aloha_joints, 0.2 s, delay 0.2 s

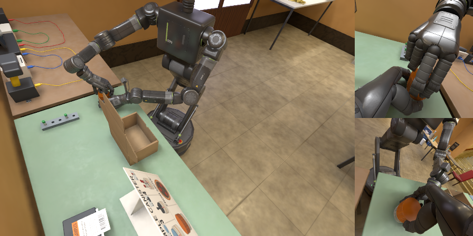R joints 60 31 -52 64 94 -104 -100, 478 -203 879, 0 0 -100, -63 77 0, 59, tips 15 9 124, 24 83 125, 7 84 126, -10 40 66, -22 39 59. L joints 36 2 -58 73 38 -29 57, 479 -199 822, -14 -80 -59, -98 17 0, 51, tips 15 -14 124, 23 -80 125, 6 -80 125, -10 -43 56, -22 -41 51. Torso joints 320. Base. Camera 964 510 1648, -60 -27 -76, -55 83 14
[0.629, 0.038, -1.008, 1.266, 0.663, -0.512, 1.000, 0.53, 0.015, -0.014, 0.124, 0.023, -0.080, 0.125, 0.006, -0.080, 0.125, -0.010, -0.043, 0.056, -0.022, -0.041, 0.051, 1.045, 0.538, -0.916, 1.125, 1.637, -1.807, -1.745, 0.62, 0.015, 0.009, 0.124, 0.024, 0.083, 0.125, 0.007, 0.084, 0.126, -0.010, 0.040, 0.066, -0.022, 0.039, 0.059, 0.320, 0.000, 0.000, 0.000]

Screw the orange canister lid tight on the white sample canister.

[0.628, 0.037, -1.008, 1.265, 0.662, -0.511, 1.000, 0.38, 0.017, -0.041, 0.119, 0.023, -0.066, 0.123, 0.007, -0.067, 0.122, -0.011, -0.042, 0.056, -0.022, -0.041, 0.051, 0.875, 0.692, -0.787, 1.406, 1.592, -1.476, -1.195, 0.44, 0.017, 0.037, 0.120, 0.023, 0.070, 0.124, 0.006, 0.070, 0.123, -0.010, 0.040, 0.062, -0.020, 0.040, 0.056, 0.320, 0.000, 0.000, 0.000]
